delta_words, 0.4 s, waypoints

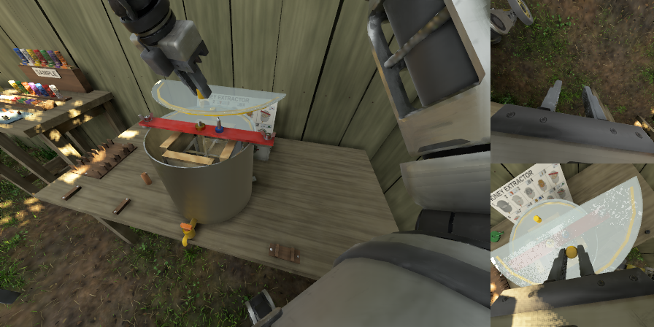R -97 130 363, 27 87 42, 84 0 -54, 21. L -553 472 59, 0 100 -1, -99 0 14, 40. Base. Head -28 44. Camera 589, 0 69 72, 100 0 0

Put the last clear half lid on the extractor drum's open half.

R left 70 down 65 near 25 tipaway 1 ccw 1 close 21 L right 0 tipaway 0 B500500500
